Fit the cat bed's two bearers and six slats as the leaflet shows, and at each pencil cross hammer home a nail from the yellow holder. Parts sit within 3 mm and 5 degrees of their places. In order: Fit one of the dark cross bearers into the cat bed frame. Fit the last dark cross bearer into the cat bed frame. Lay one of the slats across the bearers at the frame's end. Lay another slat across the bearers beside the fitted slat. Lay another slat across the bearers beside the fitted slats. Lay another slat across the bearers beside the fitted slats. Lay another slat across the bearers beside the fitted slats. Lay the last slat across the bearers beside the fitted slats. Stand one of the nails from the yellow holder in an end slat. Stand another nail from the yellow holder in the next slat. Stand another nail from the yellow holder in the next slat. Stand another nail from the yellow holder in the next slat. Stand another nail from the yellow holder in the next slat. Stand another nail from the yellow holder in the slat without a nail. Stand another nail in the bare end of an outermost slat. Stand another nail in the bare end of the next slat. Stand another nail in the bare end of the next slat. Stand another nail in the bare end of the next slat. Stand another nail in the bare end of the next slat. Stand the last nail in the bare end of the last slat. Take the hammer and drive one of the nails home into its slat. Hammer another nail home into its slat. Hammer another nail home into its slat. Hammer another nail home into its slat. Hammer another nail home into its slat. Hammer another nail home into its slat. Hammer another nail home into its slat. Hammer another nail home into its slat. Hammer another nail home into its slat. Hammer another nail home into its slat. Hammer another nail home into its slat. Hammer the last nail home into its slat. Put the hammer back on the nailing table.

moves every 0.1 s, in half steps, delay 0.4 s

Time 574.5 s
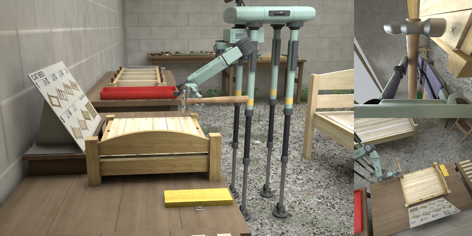C515 R527583624525507403499600507022e588530688

R534492489498500512500
R432644505504500460500
R421634510502500460500
R518458503496500514500e537478512
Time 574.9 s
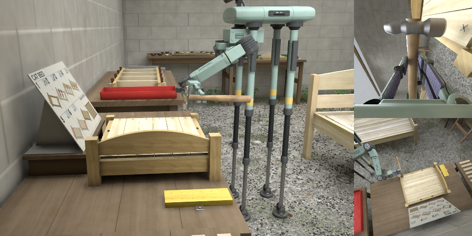C515 R533575622524508403488599505022e593527689

R592350496499504544500
R535446495500502512500
R428628507507502459500
R420636509506500460500
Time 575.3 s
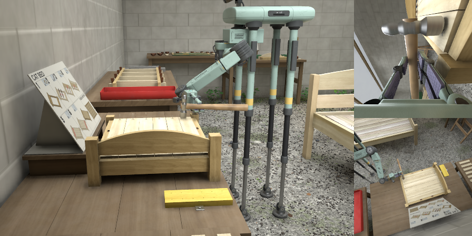C515 R527589622525505403497600505023e586534687

R516462503496500512500
R589352498501504545500e638408550
R535442497500502512500
R430626507506500460500
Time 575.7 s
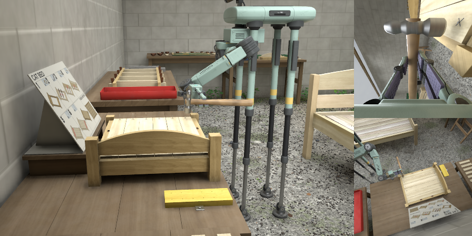C515 R529589622525506403499600506024e593530688

R420638507
R518462501496500510500
R590352496503504545500
R531450497502502511500
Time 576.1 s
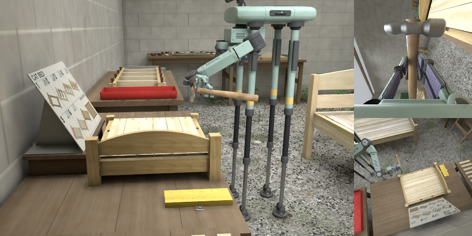C515 R535578622523509403487599506023e601524692

R428626507507502459500e396578463
R420634509504502460500e389584460
R518462501496500512500e533480511
R590352496503504545500e637402552
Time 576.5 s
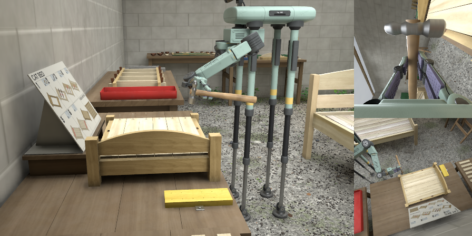C515 R539571621524508403480598504023e599524691

R533448497502502511500
R428628509507502459500
R411648510505500456500
R497500504498500500500
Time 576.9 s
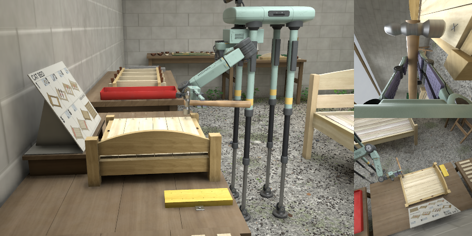C515 R534579622524507403487599504023e591531688

R571386499503504535500
R586352491497502542500e642426549
R520460499500500510500e549506510
R453588505503498470500e437570466
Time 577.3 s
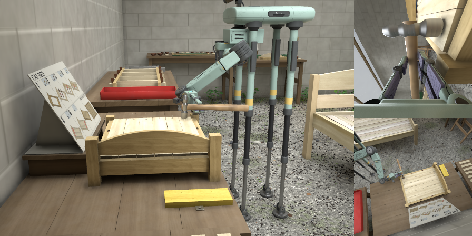C515 R527590622525504403499600503024e585534687

R407666510506500448500
R442596507501500470500
R533438499497502520500
R590350492503506547500
